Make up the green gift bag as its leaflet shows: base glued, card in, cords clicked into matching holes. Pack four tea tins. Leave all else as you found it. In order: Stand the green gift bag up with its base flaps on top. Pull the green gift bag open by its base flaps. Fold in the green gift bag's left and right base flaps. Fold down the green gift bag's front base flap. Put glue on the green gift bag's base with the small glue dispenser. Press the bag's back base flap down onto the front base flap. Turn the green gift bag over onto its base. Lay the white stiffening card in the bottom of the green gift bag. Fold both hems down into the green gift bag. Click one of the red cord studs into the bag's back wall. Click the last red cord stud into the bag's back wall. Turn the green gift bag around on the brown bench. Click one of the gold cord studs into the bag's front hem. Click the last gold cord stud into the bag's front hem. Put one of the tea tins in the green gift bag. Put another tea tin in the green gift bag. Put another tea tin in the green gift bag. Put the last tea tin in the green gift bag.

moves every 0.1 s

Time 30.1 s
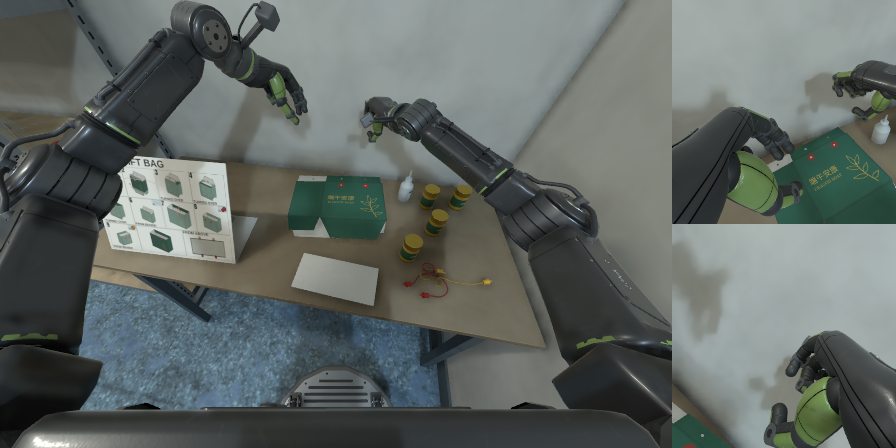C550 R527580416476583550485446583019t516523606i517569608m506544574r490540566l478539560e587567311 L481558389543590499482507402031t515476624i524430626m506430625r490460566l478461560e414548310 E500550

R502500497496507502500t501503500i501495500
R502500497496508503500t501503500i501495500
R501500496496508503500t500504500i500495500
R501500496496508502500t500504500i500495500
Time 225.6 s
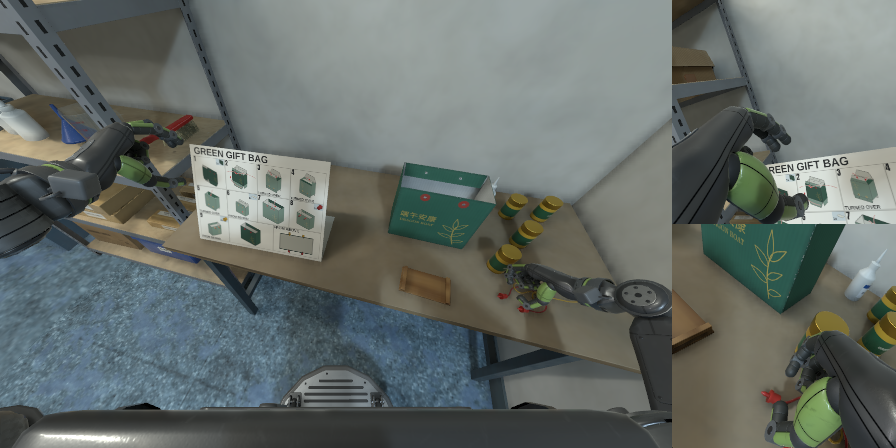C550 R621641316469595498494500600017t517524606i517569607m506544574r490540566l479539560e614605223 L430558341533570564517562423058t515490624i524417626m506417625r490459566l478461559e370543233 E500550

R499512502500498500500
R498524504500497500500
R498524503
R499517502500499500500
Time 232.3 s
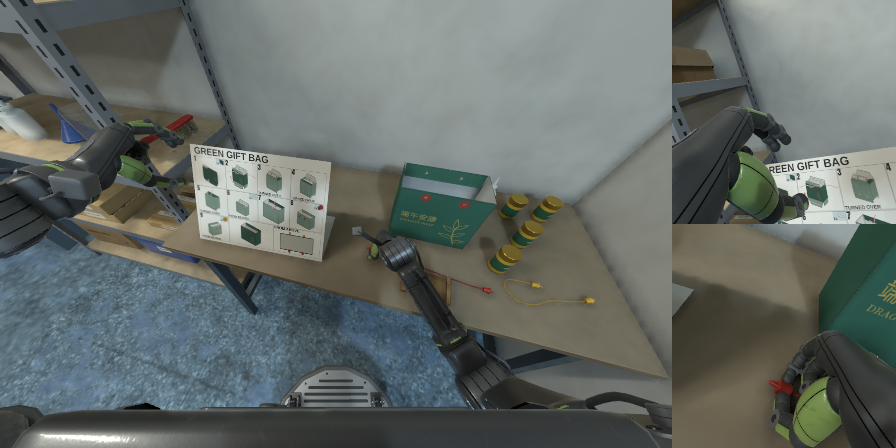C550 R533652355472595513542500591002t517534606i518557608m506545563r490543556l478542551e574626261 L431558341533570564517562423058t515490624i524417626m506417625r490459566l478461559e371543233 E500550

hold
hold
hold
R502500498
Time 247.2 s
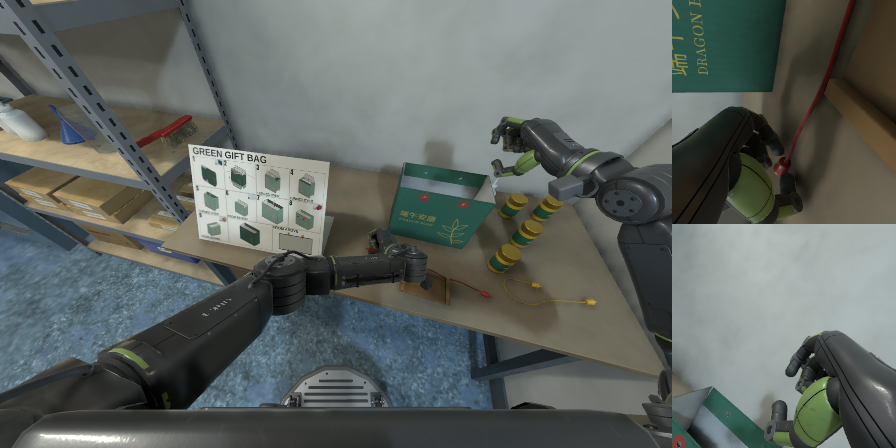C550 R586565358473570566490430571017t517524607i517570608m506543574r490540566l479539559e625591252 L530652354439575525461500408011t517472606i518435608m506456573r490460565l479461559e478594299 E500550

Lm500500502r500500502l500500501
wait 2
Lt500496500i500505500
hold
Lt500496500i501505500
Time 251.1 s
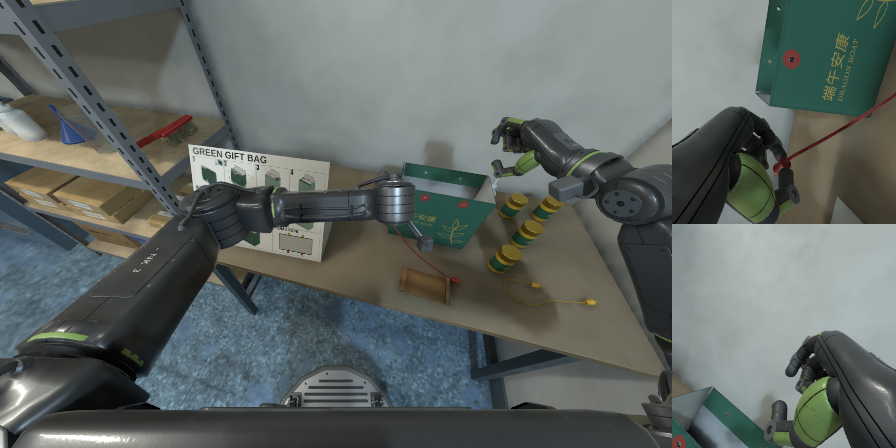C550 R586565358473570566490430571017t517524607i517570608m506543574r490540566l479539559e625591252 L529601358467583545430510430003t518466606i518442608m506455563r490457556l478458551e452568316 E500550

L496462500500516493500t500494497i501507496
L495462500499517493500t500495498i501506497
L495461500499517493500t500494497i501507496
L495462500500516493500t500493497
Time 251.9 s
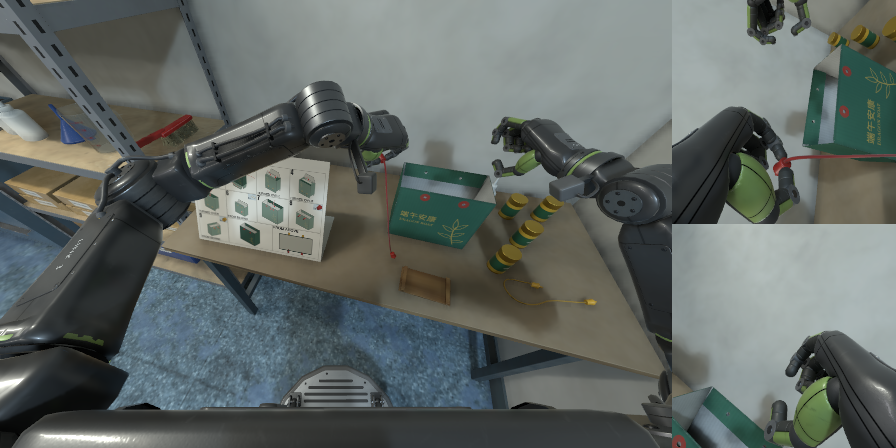C550 R586564358473570566490430571017t517524607i517570608m506543574r490540566l479539559e625591252 L528568359510586550408527472003t518466606i519442608m506455563r490457556l478458551e430557316 E500550

L495463501500516492500
L495462501500516493500
L496461501500517493500
L496465501500515493500
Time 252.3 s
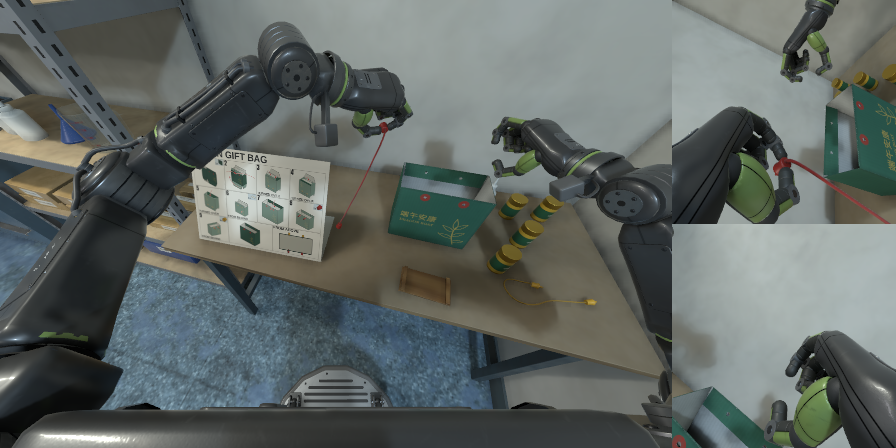C550 R586564358474570566490430571017t517524607i517570608m506543574r490540566l479539559e625591252 L527551360531583545407537495002t518466606i519442608m506455563r490457556l478458551e427554315 E500550

L497478500500510495500
L498492499
Lt500493496i501508495
Lt500496498i501505497
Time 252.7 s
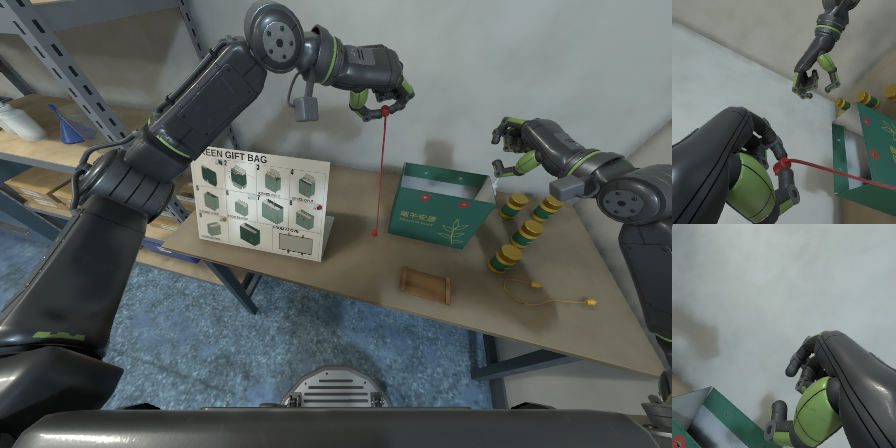C550 R586565358474570566490430571017t517524607i517570608m506543574r490540566l479539559e625591252 L527545360539582542409541504003t518466606i519442608m506455563r490457556l478458551e428553315 E500550

Lt500497498
hold
L499500498l501500501
hold
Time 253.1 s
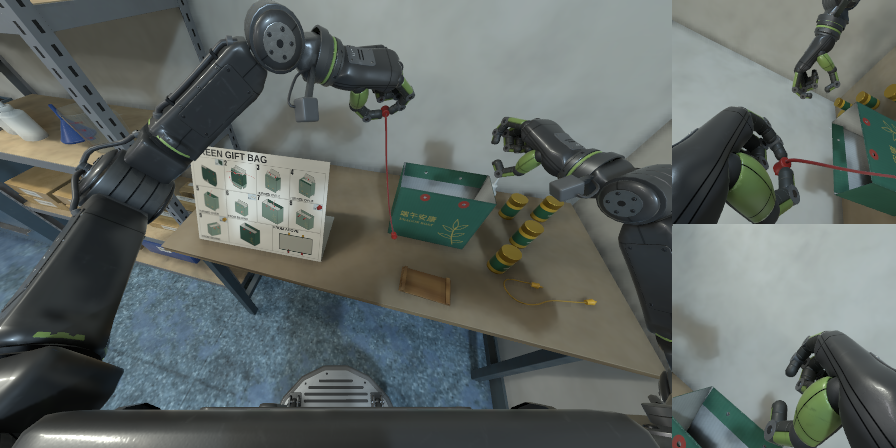C550 R586565358474570566490430571017t517524607i517570608m506543574r490540566l479539559e625591252 L527546360539582542409541504003t518466606i519442608m506455563r490457556l478458551e428553316 E500550

L499500499
hold
hold
hold
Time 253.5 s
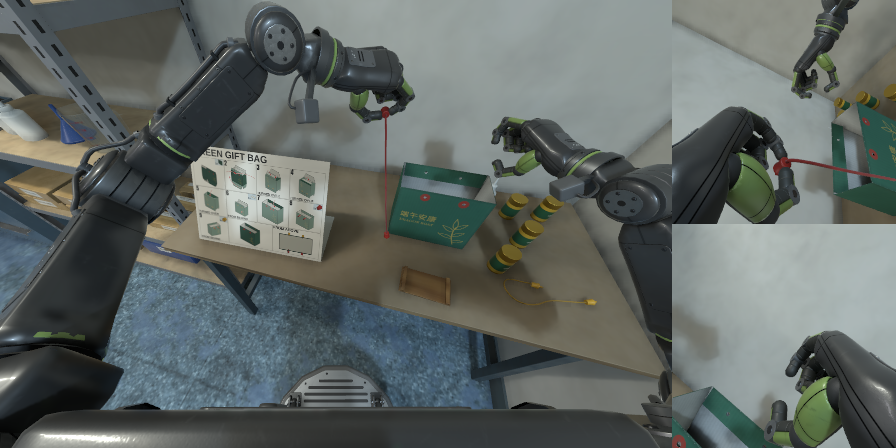C550 R586564358474570566490430571017t517524607i517570608m506543574r490540566l479539559e625591252 L527546360539582542409541503003t518466606i519442608m506455563r490457556l478458551e428554316 E500550

hold
hold
hold
hold
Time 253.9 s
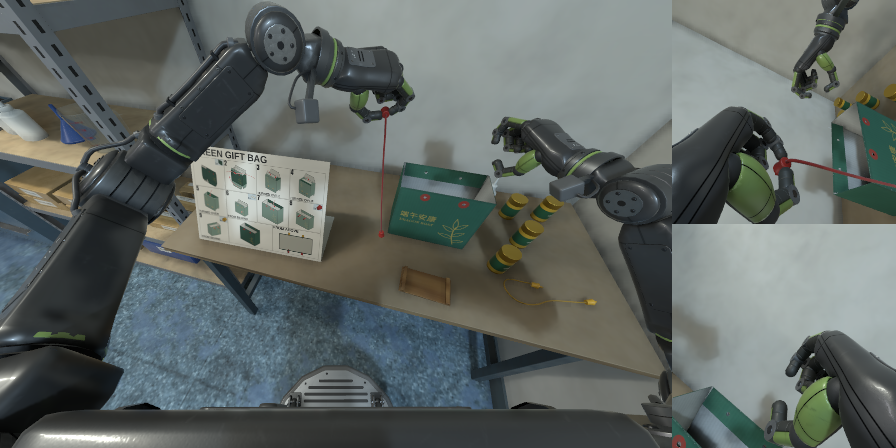C550 R586564358474570566490430571017t517524607i517570608m506543574r490540566l479539559e625591252 L527546360539582542409541503003t518466606i519442608m506455563r490457556l478458551e428554316 E500550

hold
Rt500498504i499503506
Rt501489513i498514515
Rt502477517i498528516
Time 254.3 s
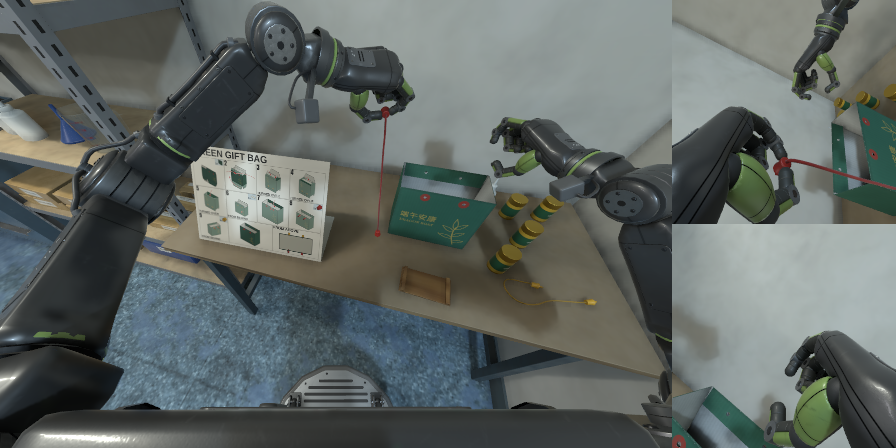C550 R586565358474570566490430571022t517522612i516574615m506543574r490540566l479539559e625591252 L527546360539582542409541503003t518466606i519442608m506455563r490457556l478458551e428554315 E500550

Rt501470513i500531509
Rt500474504
Rt497485499
hold
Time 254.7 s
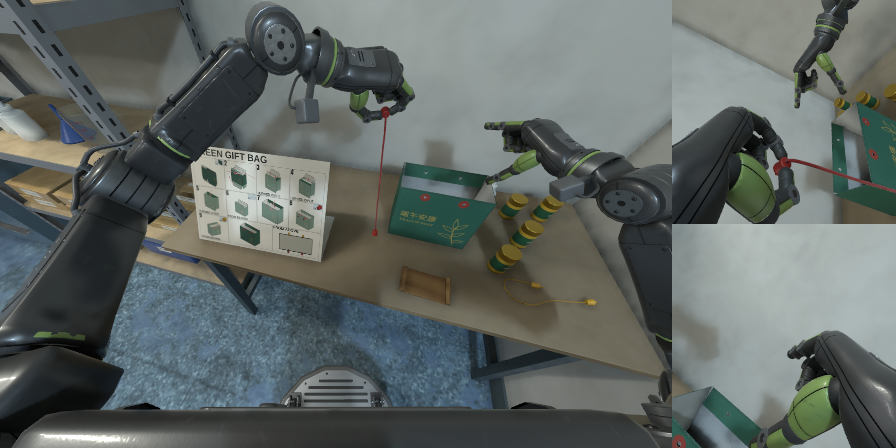C550 R586565358474570566490430571069t518490624i515605624m506543574r490540566l479539559e625591252 L527546360539582542409541503003t518466606i519442608m506455563r490457556l478458551e428554315 E500550

Rt497498499
hold
hold
R499495499e500496500 L498495499e499493500
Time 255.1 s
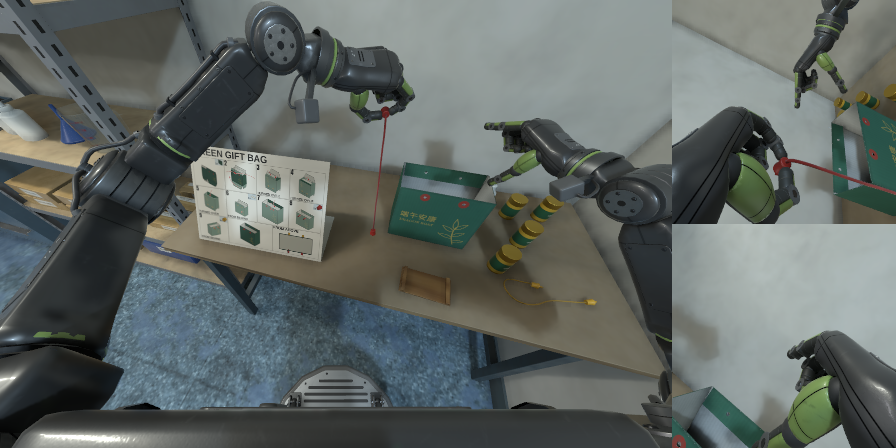C550 R586564358473570566490430571071t515488623i516605624m506543574r490540566l479539559e625591252 L527546360539582542409541503003t518466606i519442608m506455563r490457556l478458551e428554316 E500550

R499489499e500490500 L498489499e499487500
R499485499e500487500 L499486498e500486500
R499488499e500490500 L499489498e501489500
hold
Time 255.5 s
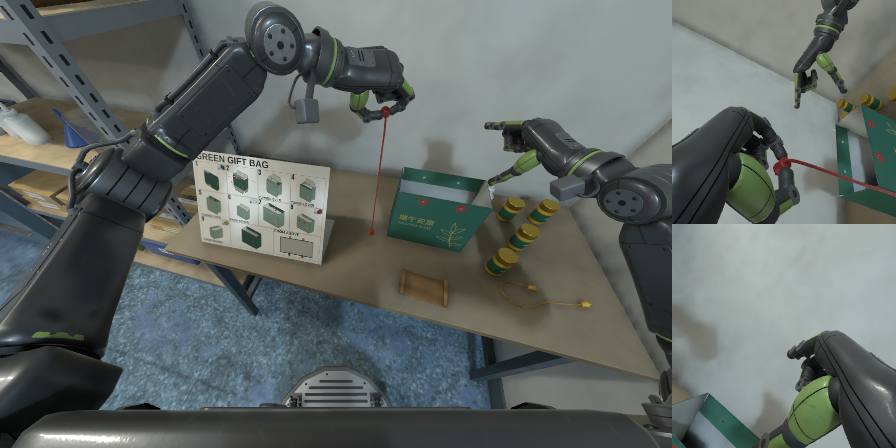C550 R586564358474570566490430571071t515488623i516605624m506543574r490540566l479539559e625591252 L527546360539582542409541503003t518466606i519442608m506455563r490457556l478458551e427553315 E500550

hold
hold
R498498498
hold
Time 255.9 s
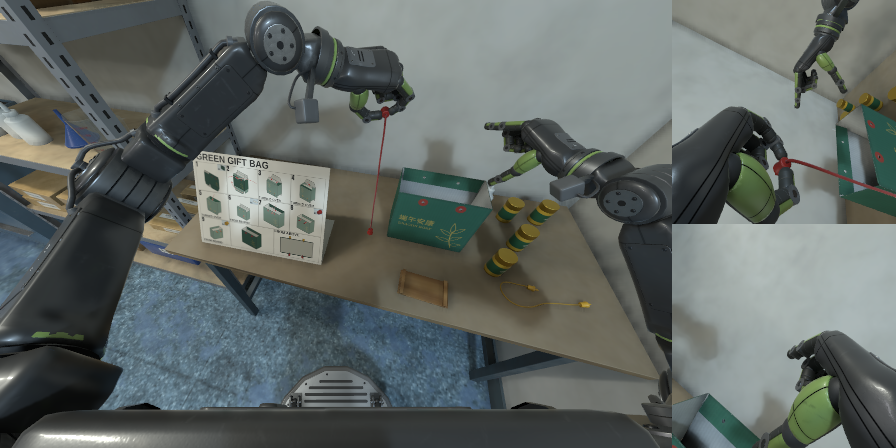C550 R586564358473570566490430571071t515488623i516605624m506543574r490540566l479539559e625591252 L527546360539582542409541503003t518466606i519442608m506455563r490457556l478458551e427553315 E500550

hold
B501499501
B505493508
B514482520
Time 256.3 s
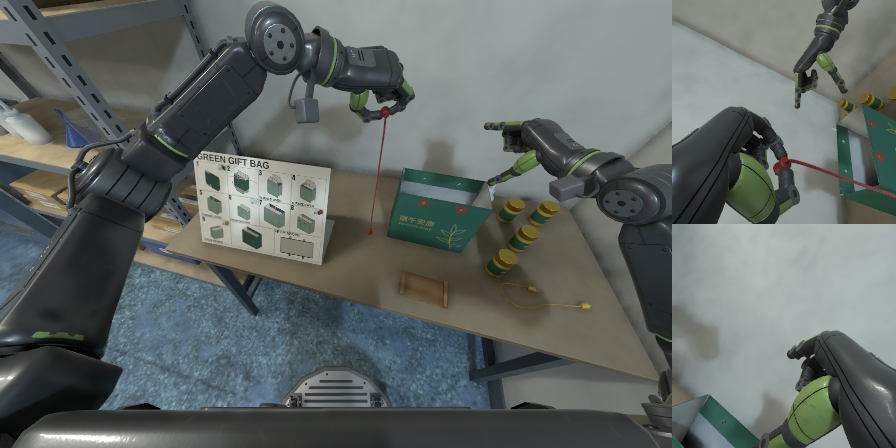C550 R586564358474570566490430571071t515488623i516605624m506543574r490540566l479539559e626591253 L527545360539582542409542504003t518466606i519442608m506455563r490457556l478458551e428553316 E500550

B524470533
B531462542
B534459546
B533460545
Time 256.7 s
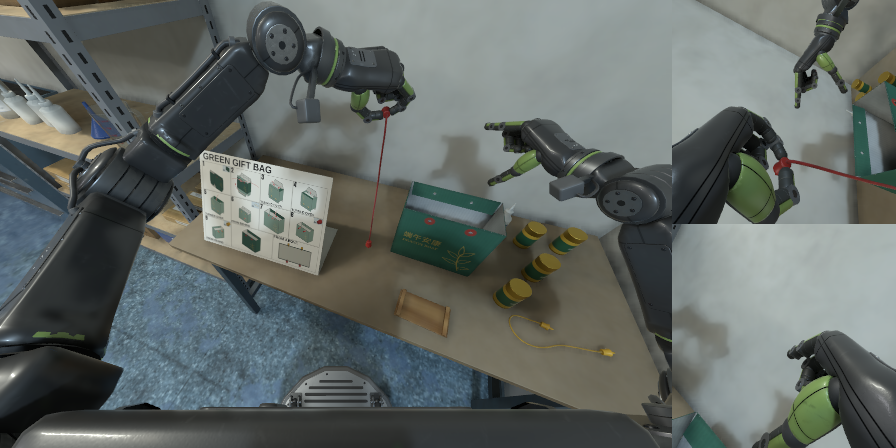C550 R586565358473570566490430571071t515488623i516605624m506543574r490540566l479539559e625591252 L527546360539582542409541503003t518466606i519442608m506455563r490457556l478458551e427553316 E500550

B527467537
B519477527
B508490513
hold
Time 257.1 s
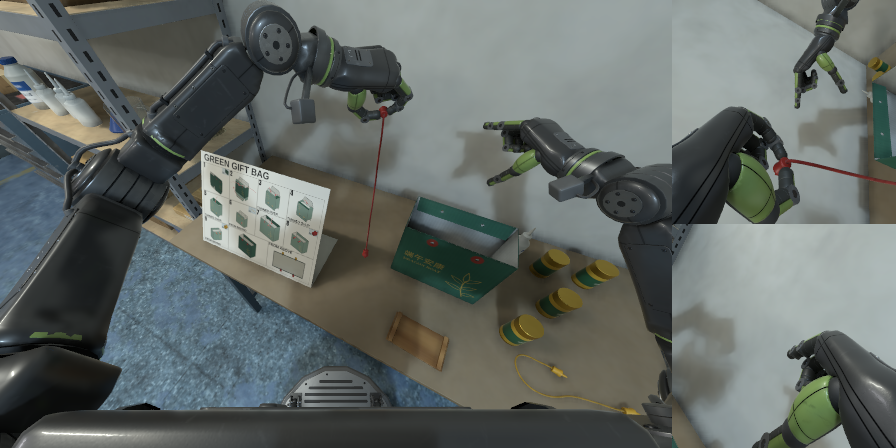C550 R584565357473571566490430571071t515488623i516605624m506543574r490540566l479539559e623591250 L526546359539582542409541503003t518466606i519442608m506455563r490457556l478458551e424553313 E500550

hold
hold
hold
hold
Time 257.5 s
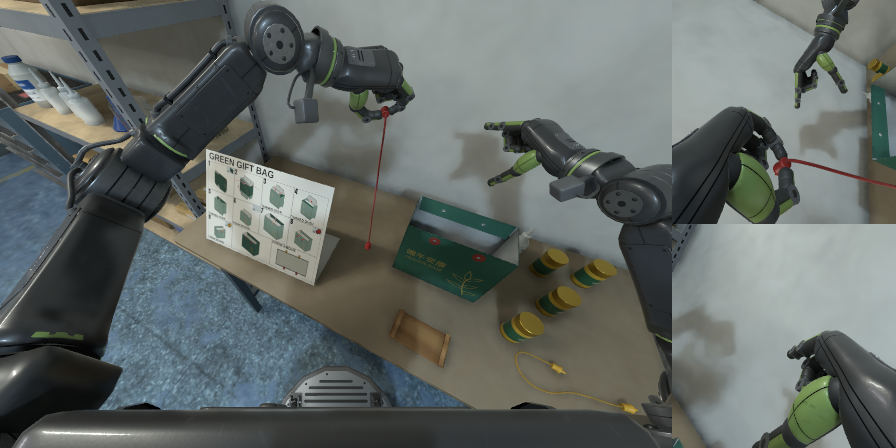C550 R586564358474570566490430571071t515488623i516605624m506543574r490540566l479539559e626591252 L527546360539582542409541504003t518466606i519442608m506455563r490457556l478458551e428553316 E500550

R501500501
hold
hold
hold
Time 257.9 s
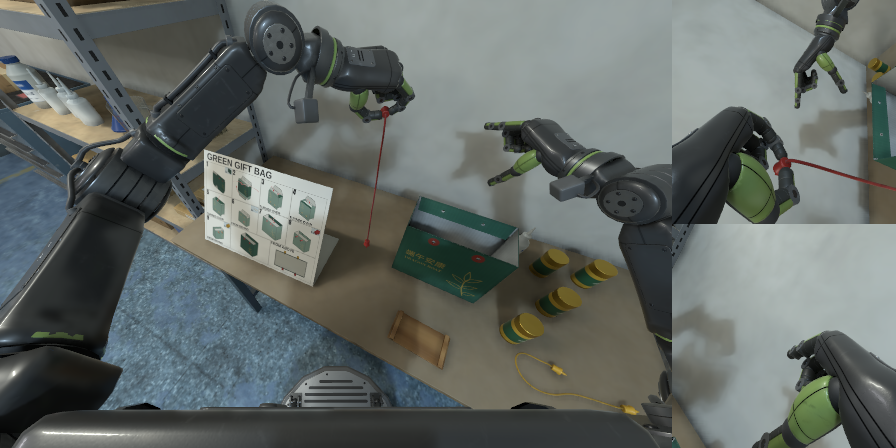C550 R586564358473570566490430571071t515488623i516605624m506543574r490540566l479539559e625591252 L527546360539582542409541503003t518466606i519442608m506455563r490457556l478458551e427553315 E500550

hold
hold
R502499493496495500500t500515501i499491501 L495499491500503499500
R504497486492490499500t500518501i499488501 L490499483500505499500
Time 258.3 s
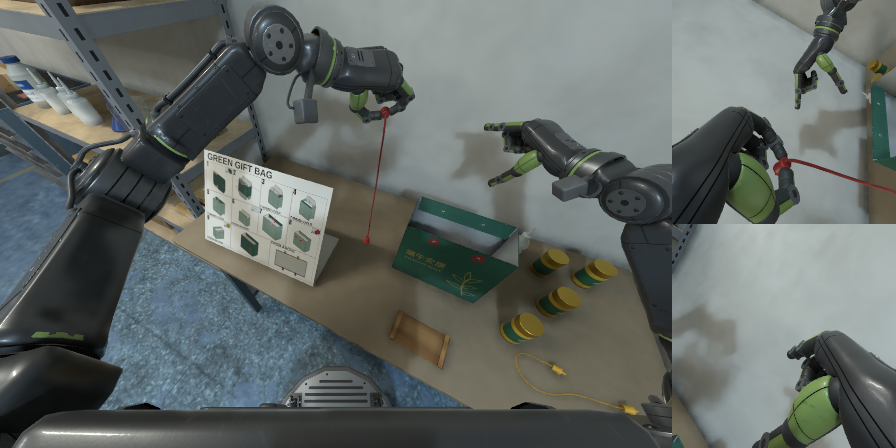C550 R586565357472572563488432572067t515491623i515603625m506543574r490540566l479539559e626589250 L526546358540582541409542505003t518466606i519442608m506455563r490457556l478458551e426553315 E500550

R503496482489487499500t500516501i500488501 L488498479500506498500
R502497482488486499500t500514500 L489498479500506498500
R502497482488486498500t500514500i500492499 L489500481500506499500t500497499
R502497482488486499500t500513500i500490499 L489499482499507499500i500505497
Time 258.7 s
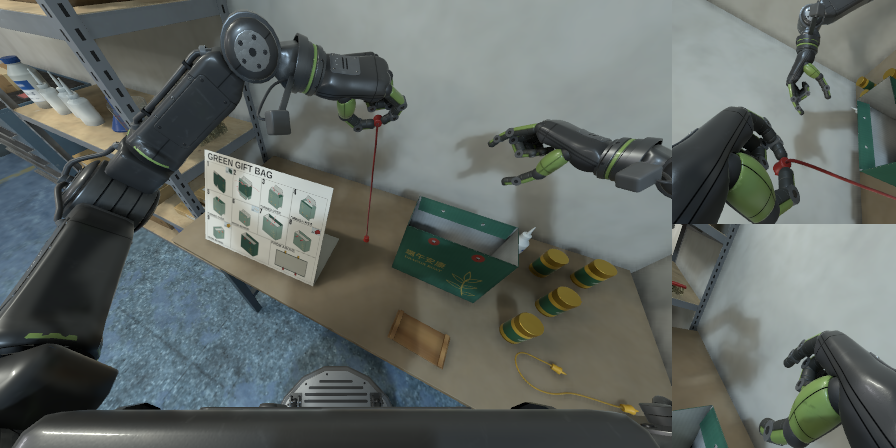C550 R588564349463582544471445579040t515512624i515589626m506543574r490540566l479539559e632579249 L522546350545581538411544513003t518466606i519442608m506455563r490457556l478458551e421557313 E500550

R502498481488486499500t500511500i500490500 L489500481499507498500m500500501
R501497480488486499500t500509500i500488500 L489500481500507498500
R501497480488486498500t500507500i500488500 L490501482500507498500
R501498481488486498500t500501500i500489500 L491502485499507498500
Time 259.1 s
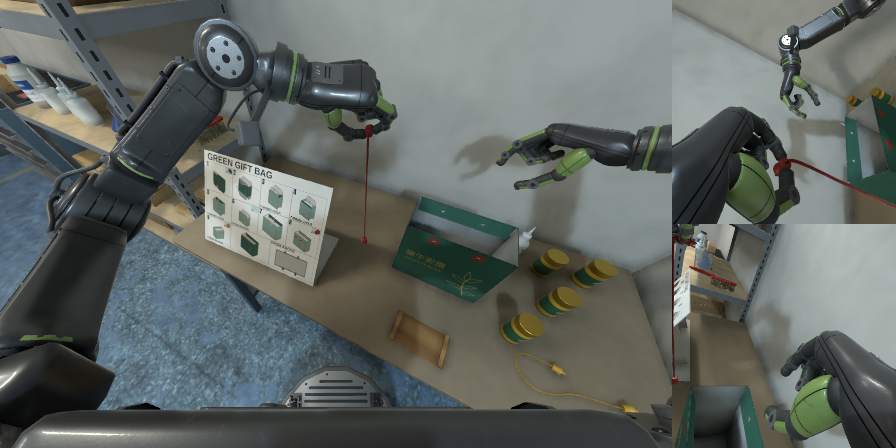C550 R589564340458589519453461579020t515524624i515574625m506543574r490540566l479539559e634571251 L518546342551579533414546522003t518466606i518442608m506455564r490457556l478458551e416561311 E500550

R501501482488486499500t500501500i500495500 L493503488499507498500
R501504483488486499500i500499500 L494504490500508498500
R500510487488486499500t501508498i501493498m500500499r500500499l500500499 L495506491500508498500
R500516490488486498500t500502499i500496499m500500501l501500500 L496506493499507498500
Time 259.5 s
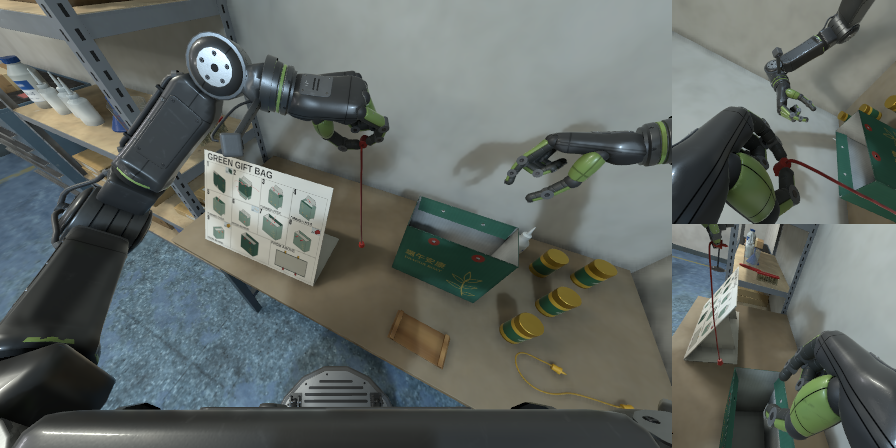C550 R589567333458590494437476573015t515526624i515569625m506543574r490540566l479539559e634568256 L516548338557578526419549532003t518466606i518442608m506455564r490457556l478458551e415566309 E500550

R499522493488486498500t501508498i501489498m500500498r500500498l500500498 L498506496499507498500
R498526496488486499500t499496501i499504501m500500501r500500501l500500501 L499507498500507498500
R498531499488486499500t500504500i500497500m500500499r500500499l500500499 L499508499500507498500
R498535500488486498500t499496501i499506501m500500502r500500501l500500501 L499508499499508499500
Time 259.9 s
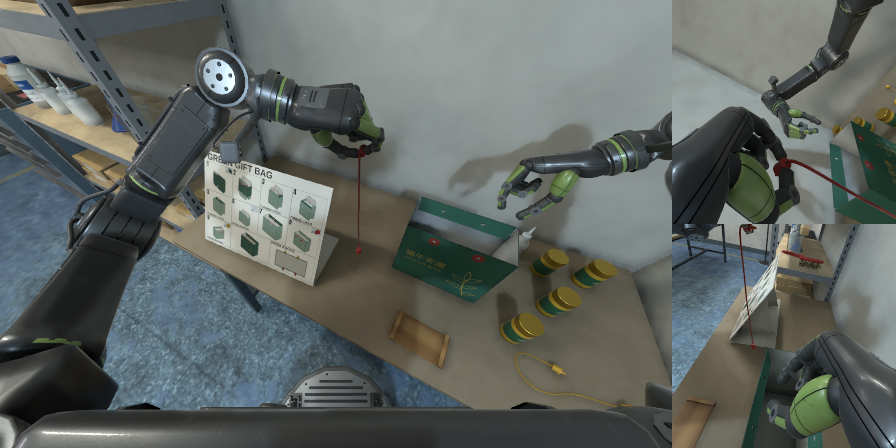C550 R589579330463588468422489561011t515528623i516565625m507543573r490540565l478539559e629573266 L516552337562576520424551540003t518466606i518442608m506455564r490457556l478458551e417570309 E500550

R498537501488486498500 L499508499499507499500
R498534501489487498500t500496501e488505522 L499508499500506498500
R498520500494492499500e495498511 L499505499500504499500
R499505498498497499500 L499500498
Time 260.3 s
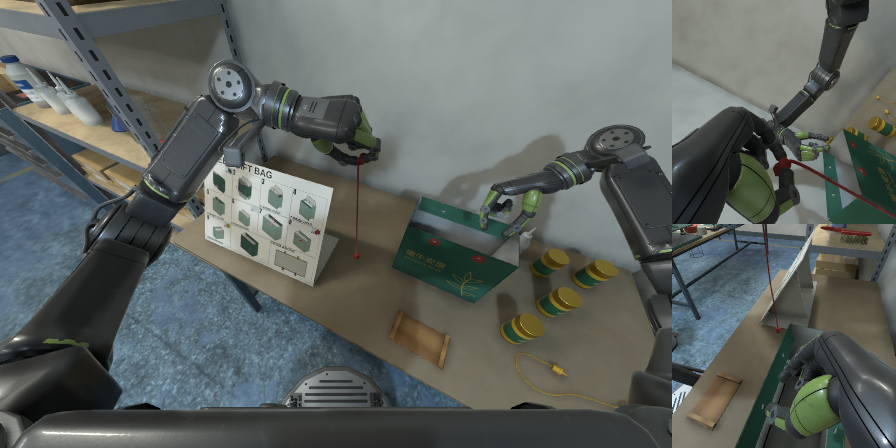C550 R589593330473582450412499547015t515526624i515568625m507543575r490540566l478539559e625576273 L516555336565575513429553546003t518466606i518442608m506455564r490457556l478458551e419574309 E500550

R499499498
hold
hold
L499502500
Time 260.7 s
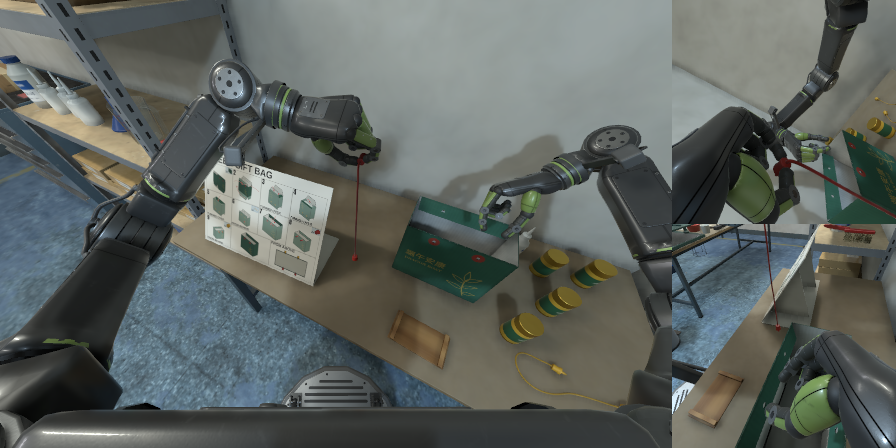C550 R589593330473582449411500547015t515525624i515568625m507543575r490540566l478539559e625576274 L516555336564575513429553546003t518466606i518442608m506455564r490457556l478458551e419573309 E500550

L499515500e497507496
L499529499e495516492
L500536498e496521490
L503535496
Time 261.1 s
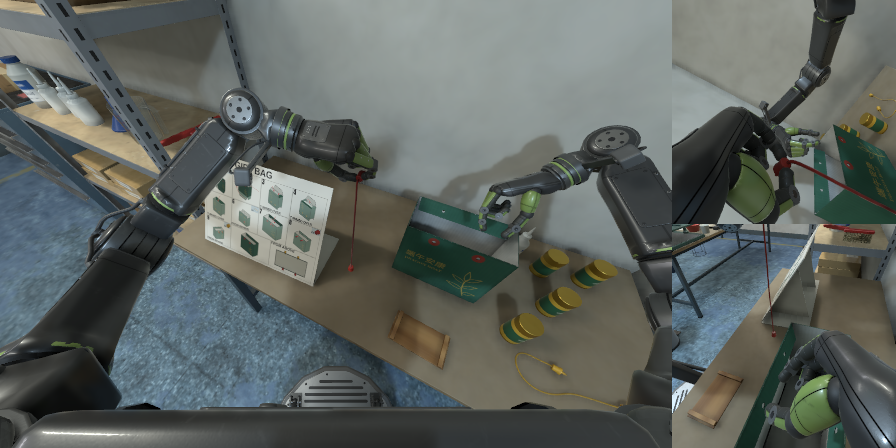C550 R589593330473582449412500547015t515525624i515568625m507543575r490540566l478539559e625576274 L516566336564575513429553546003t518466606i518442608m506455564r490457556l478458551e418579306 E500550

L514529491
L526523487
L533519484
L534516483501500500500
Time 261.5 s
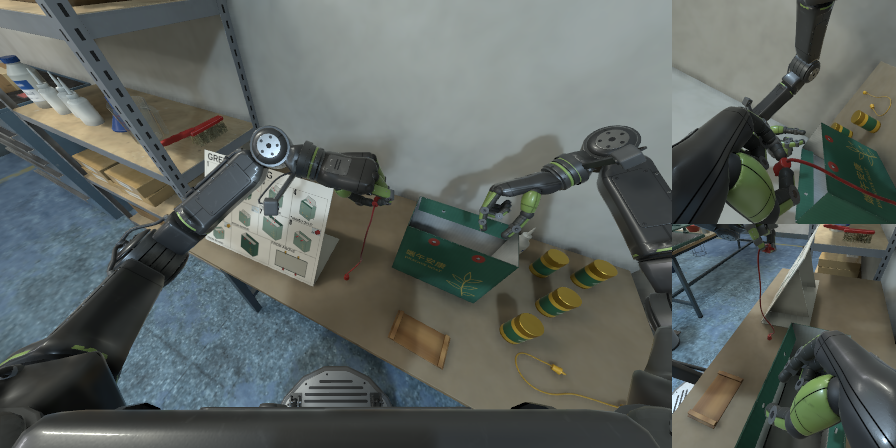C550 R590593330473582449412500547015t515525624i515568625m507543575r490540566l478539559e625576274 L527578332564575513429553546003t518466606i518442608m506455564r490457556l478458551e422586305 E500550

L534515483
L533515483t500496498i501506496e520506503
L533515483i501505497m500500499e521506503
L533514483t500495498i501506496e523507502
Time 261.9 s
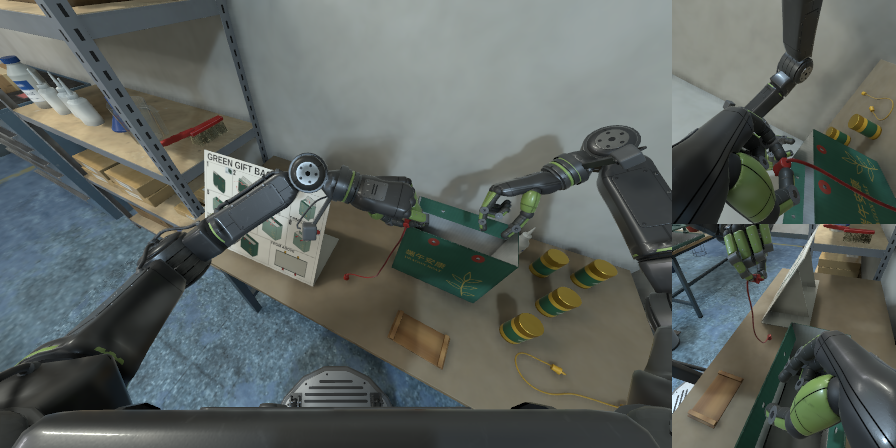C550 R589593330473582449412500547015t515525624i515568625m507543575r490540566l478539559e625576274 L542585325564575513429553546003t518466606i518442608m506455564r490457556l478458551e431589306 E500550

L534515483t500496498i501505497e526507501
L534515483t500495498i501506496l500500499e526507500
L534515483t500494498i502507496e527507499
L534515483t500493497i502508495e528506498
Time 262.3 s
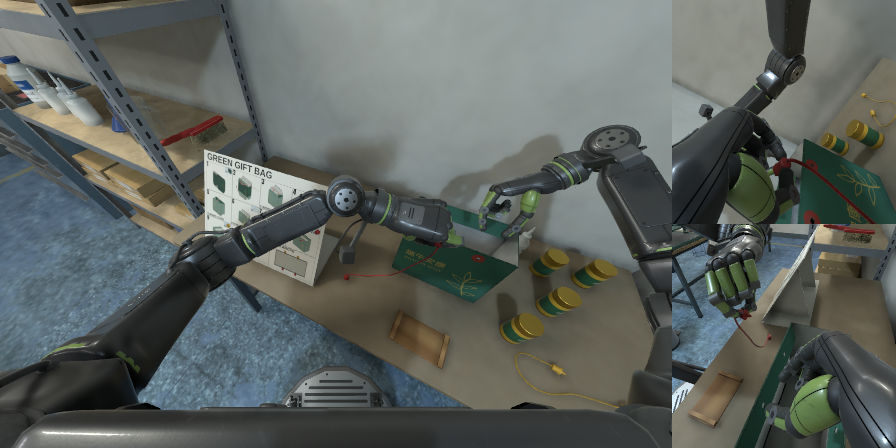C550 R589593330473582449412500547015t515525624i515568625m507543575r490540566l478539559e624576274 L558592318564576513429553546003t518466606i518442608m506455563r490457556l478458551e443592306 E500550

L534514483t500492496i502509495e528506497
L534515483t500491496i501510494e529505497
L534515483e527497500
L531514484e524490503
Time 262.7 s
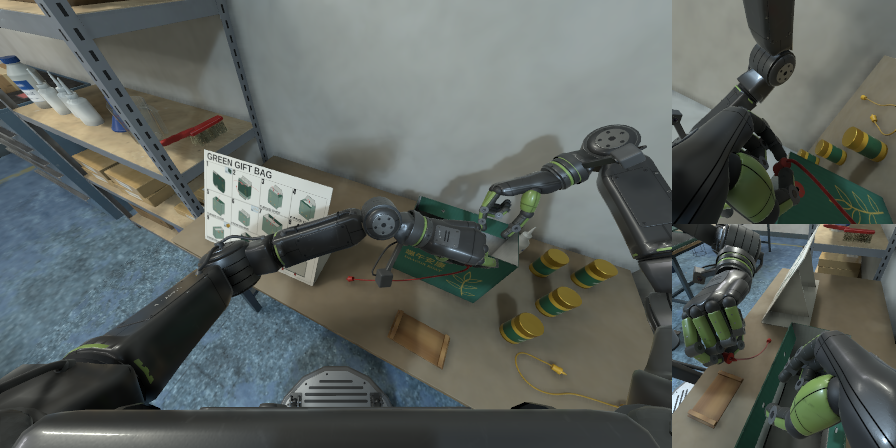C550 R589593330473582449412500547015t515525624i515568625m507543575r490540566l478539559e624576274 L574600311564576513428553546003t518466606i518442608m506455563r490457556l478458551e455593306 E500550

L518508490501500499500e514492503
hold
L498498499t500493497i502508495
Lt500496498i501506497
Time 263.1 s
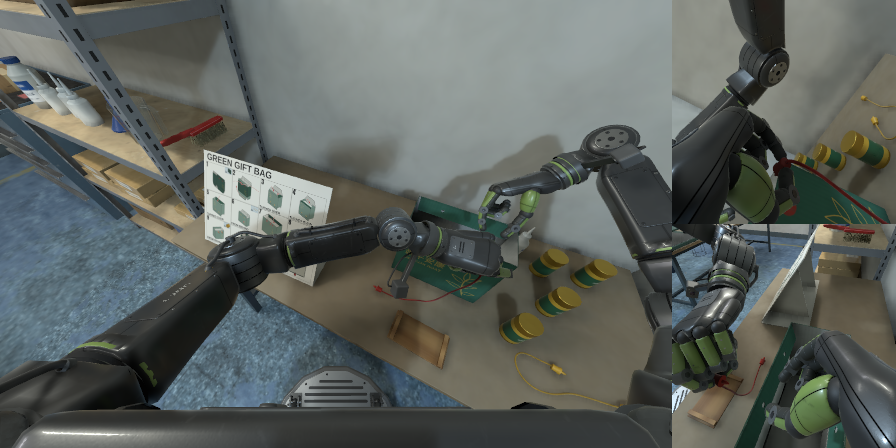C550 R589593330473582449412500547015t515525624i515568625m507543575r490540566l478539559e624576274 L578602309565575514429553546003t518466606i518442608m506455563r490457556l478458551e458591306 E500550

Lt500497499i501505498
Ll500500501
Li501505497
Lm500500501
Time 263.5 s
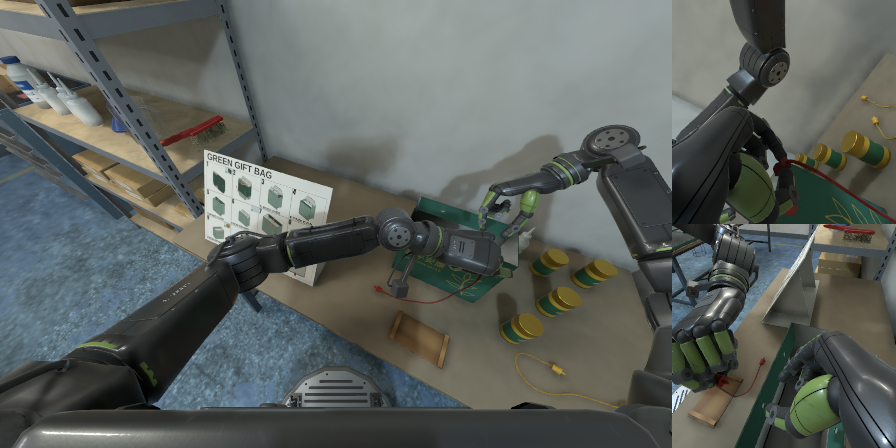C550 R589593330473582449412500547015t515525624i515568625m507543575r490540566l478539559e624576274 L579602309565575514429553546003t518467607i518443608m506455563r490457556l478458551e458591306 E500550

L499498499
hold
hold
hold
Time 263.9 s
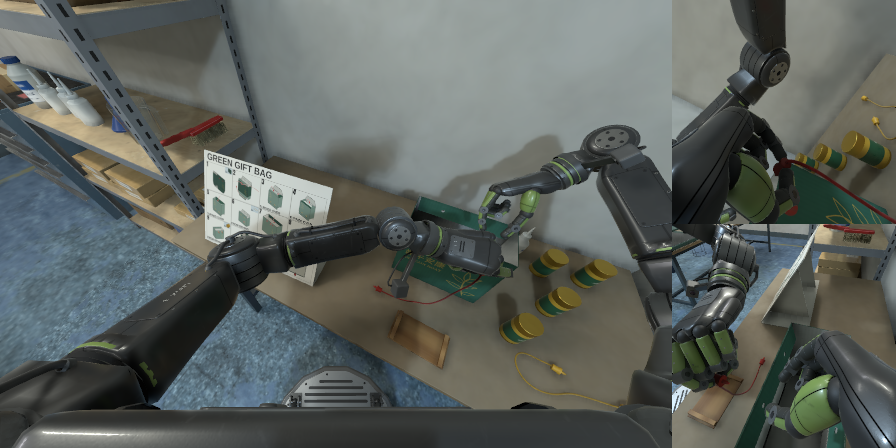C550 R589593330473582449412500547015t515525624i515568625m507543575r490540566l478539559e624576274 L579602309565575514429553546003t518467607i518443608m506455564r490457556l478458551e458591307 E500550

hold
hold
hold
hold
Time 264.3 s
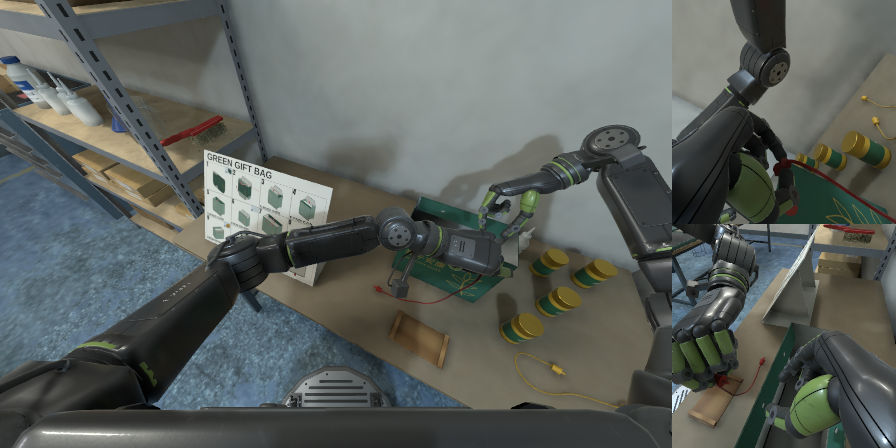C550 R589593330473582449412500547015t515525624i515568625m507543575r490540566l478539559e624576274 L579602309565575514429553546003t518467607i518443608m506455564r490457556l478458551e458591307 E500550

R499516498 L501508503499501501500e505498501
R499532498 L504516508497502502500e508496501
R498534497 L505517510497502502500e509496500
R497526494 L504514509498501501500e508497500
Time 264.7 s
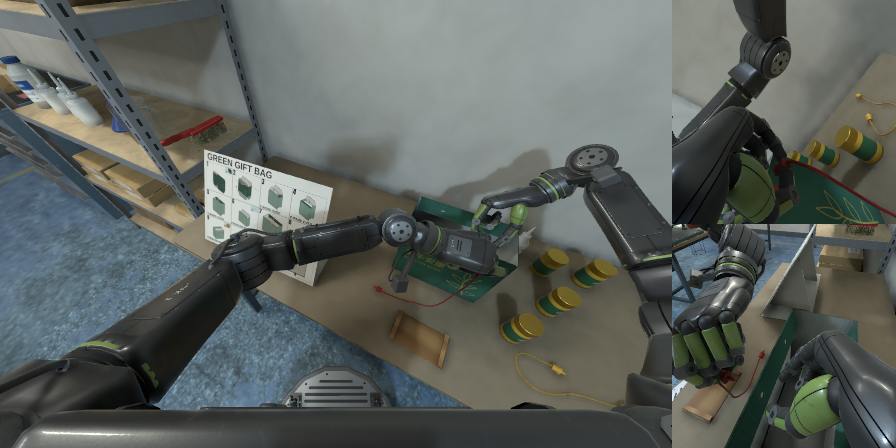C550 R589604330473582449412500547015t515525624i515568625m507543575r490540566l478539559e624579272 L580607312563577510429553546003t518467607i518443608m506455564r490457556l478458551e460590307 E500550

R495515491 L502510507e507498500
R494505489 L501506506e506498500
R495500492
L500500500
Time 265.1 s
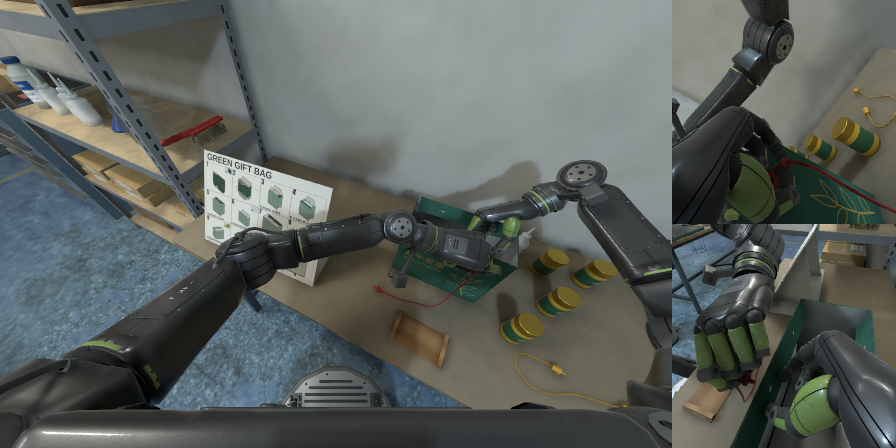C550 R587609326474582449411500547015t515525624i515568625m507543575r490540566l478539559e625580268 L581611315563577509429553546003t518467607i518443608m506455564r490457556l478458551e462589307 E500550

hold
hold
hold
hold
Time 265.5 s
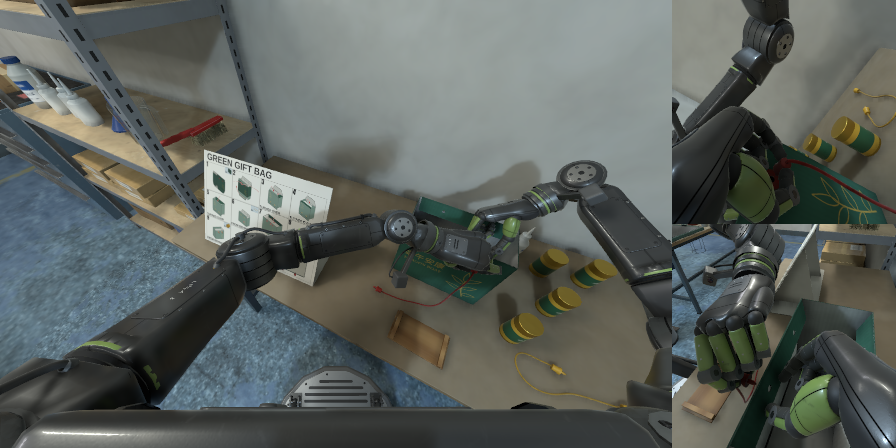C550 R587609326474582449412500547015t515525624i515568625m507543575r490540566l478539559e625580268 L582611315563577509429553546003t518467607i518443608m506455564r490457556l478458551e462589307 E500550

hold
hold
hold
L499498500500501500500
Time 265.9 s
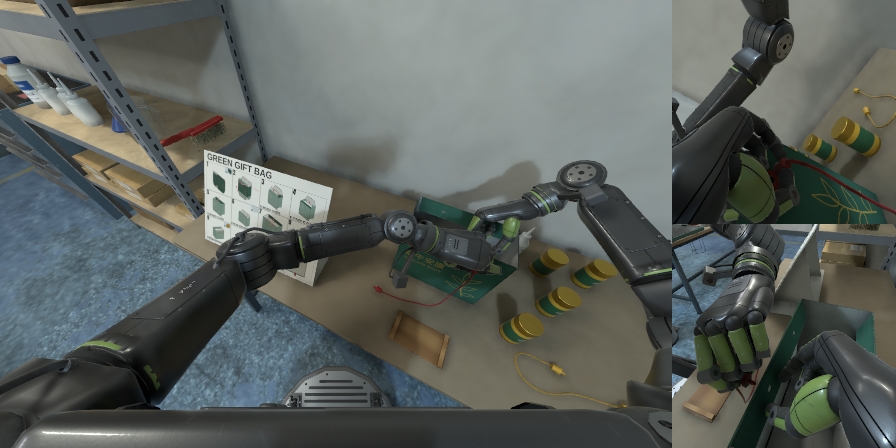C550 R587608326474582449412500547015t515525624i515568625m507543575r490540566l478539559e625580268 L582611315563577509429553546003t518467607i518443608m506455564r490457556l478458551e462589307 E500550

L499498501500502500500e504496502
L500498502500502500500e505493503
L500498503e505494502
L500498502500501500500e505496501
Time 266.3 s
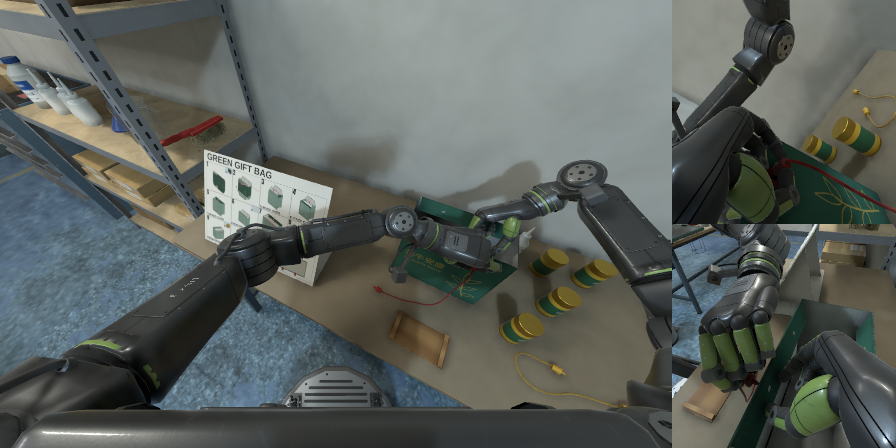C550 R587608326474582449412500547015t515525624i515568625m507543575r490540566l478539559e625580268 L582611316563577507430553547003t518467607i518443608m506455564r490457556l478458551e463587308 E500550

L501500502e505496501
L501499503e505495501
L501498503e505495501
L501499503e505495501
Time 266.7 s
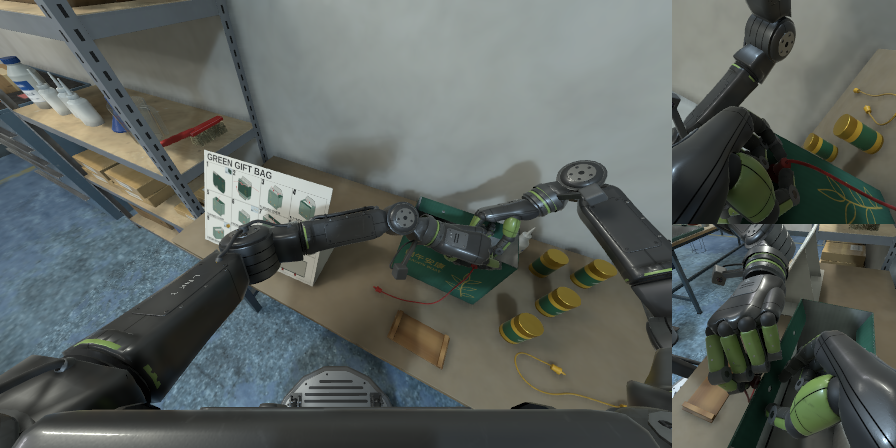C550 R587609326474582449412500547015t515525624i515568625m507543575r490540566l478539559e625580268 L583611318563577507430553548003t518467607i518443608m506455564r490457556l478458551e465585308 E500550

L501499503e505496501
L501499503e506496501
L501499503e506496501
L502498504
